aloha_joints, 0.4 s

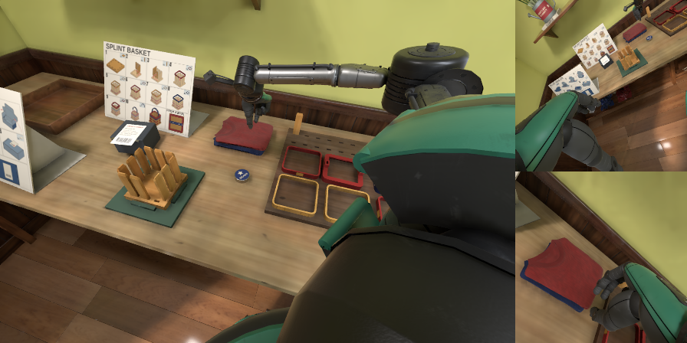R joints 90 72 -98 95 50 -77 90, 518 -470 164, -1 -2 -100, 53 -85 1, 20, tips 15 30 125, 24 64 125, 6 65 125, -10 40 66, -22 39 60. L joints -14 93 58 87 119 -103 -37, 361 457 488, 0 1 -100, -66 75 1, 96, tips 15 12 123, 21 -106 124, 4 -106 125, -13 -107 122, -28 -104 102. Torso joints 312. Base. Head -44 45. Camera 85 -57 568, 47 -49 -73, -69 -72 4
[-0.242, 1.632, 1.009, 1.512, 2.076, -1.799, -0.639, 1.00, 0.015, 0.012, 0.123, 0.021, -0.106, 0.124, 0.004, -0.106, 0.125, -0.013, -0.107, 0.122, -0.028, -0.104, 0.102, 1.575, 1.252, -1.714, 1.666, 0.866, -1.349, 1.570, 0.21, 0.015, 0.030, 0.125, 0.024, 0.064, 0.125, 0.006, 0.065, 0.125, -0.010, 0.040, 0.066, -0.022, 0.039, 0.060, 0.312, 0.000, 0.000, 0.000, -0.765, 0.778]

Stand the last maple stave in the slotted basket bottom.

[-0.240, 1.635, 1.011, 1.509, 2.077, -1.801, -0.638, 1.00, 0.015, 0.012, 0.123, 0.021, -0.106, 0.124, 0.004, -0.106, 0.125, -0.013, -0.107, 0.122, -0.028, -0.104, 0.102, 1.586, 1.369, -1.732, 1.500, 0.916, -1.163, 1.363, 0.20, 0.015, 0.030, 0.125, 0.024, 0.065, 0.125, 0.006, 0.065, 0.125, -0.010, 0.040, 0.066, -0.022, 0.039, 0.060, 0.310, 0.000, 0.000, 0.000, -0.765, 0.778]
